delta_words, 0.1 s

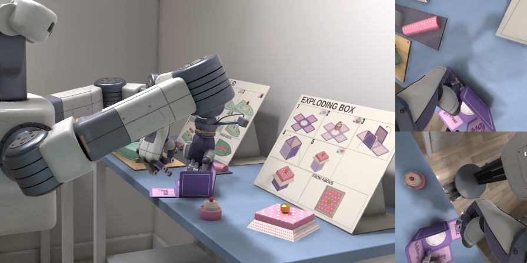R -63 358 1347, 33 80 49, -56 59 -59, 0, tips 21 44 80, 18 47 124, 6 44 74, -10 40 66, -22 39 59. L 29 419 1458, -13 77 -62, 2 -62 -78, 0, tips 21 -44 81, 17 -48 125, 6 -44 74, -10 -40 66, -22 -38 59. Base. Camera 434, 1 18 98, 100 -4 0

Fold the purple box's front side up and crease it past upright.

R left 41 down 21 away 20 tipnear 4 cw 9 tipleft 1t500500500i499501500m500500500r500500501l500500500 L left 1 down 8 away 1 tipleft 1t500500500i496476504m500500500r500500500l500500500
